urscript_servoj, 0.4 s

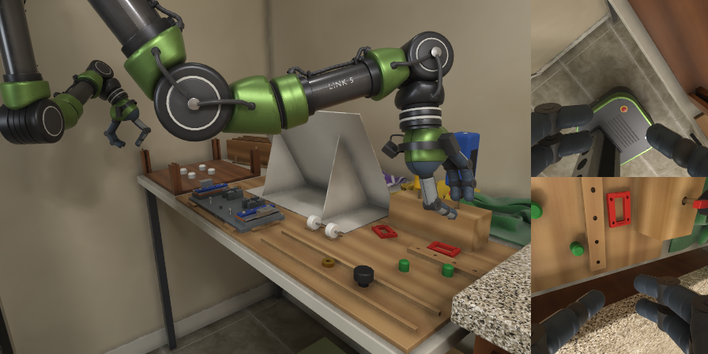R joints 24 24 79 -17 -106 -27, 613 -489 147, 49 -20 -85, 87 10 48, 25, tips 0 -22 146, 12 21 147, -12 21 147. L joints 52 -8 121 43 -110 103, 327 422 159, 0 0 -100, 75 -66 0, 40, tips 0 29 129, 12 -28 131, -12 -28 131. Torso joints 739. Base. Camera 44 -775 366, 54 80 -28, 82 -57 -5
servoj([0.4202, 0.4165, 1.3734, -0.2925, -1.8566, -0.4627]) # right
rq_move(203) # right
set_thumb([0.000, -0.022, 0.146]) # right
set_index([0.012, 0.021, 0.147]) # right
set_middle([-0.012, 0.021, 0.147]) # right
servoj([0.9126, -0.1441, 2.1141, 0.7481, -1.9128, 1.7934]) # left
rq_move(174) # left
set_thumb([0.000, 0.029, 0.129]) # left
set_index([0.012, -0.028, 0.131]) # left
set_middle([-0.012, -0.028, 0.131]) # left
set_torso([0.739])
set_base([0.000, 0.000, 0.0000])

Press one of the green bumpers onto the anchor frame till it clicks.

servoj([0.3664, 0.4499, 1.2359, -0.5936, -1.6703, -1.0294]) # right
rq_move(175) # left
set_middle([-0.012, -0.027, 0.131]) # left
set_base([0.000, 0.000, 0.0003])
